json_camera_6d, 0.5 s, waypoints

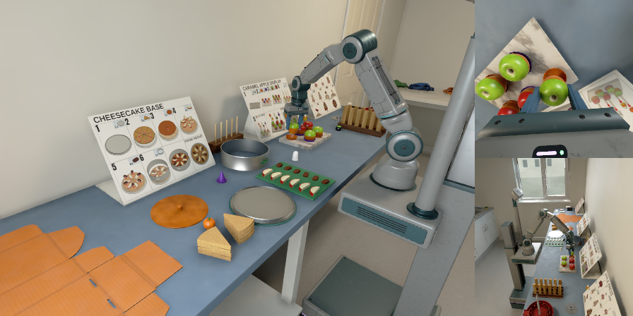R 281 -159 1477, -7 84 54, -96 10 -27, 52. Base. Camera 544, 3 -91 -42
{"arm": {"position": [0.281, -0.159, 1.477], "rotation": [0.284, 0.532, -0.798, -0.957, 0.099, -0.274], "gripper": 0.052}, "base": [0.000, 0.000, 0.000]}

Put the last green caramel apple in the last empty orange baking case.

{"arm": {"position": [0.276, -0.132, 1.489], "rotation": [0.284, 0.532, -0.797, -0.956, 0.099, -0.275], "gripper": 0.042}, "base": [0.000, 0.000, 0.000]}
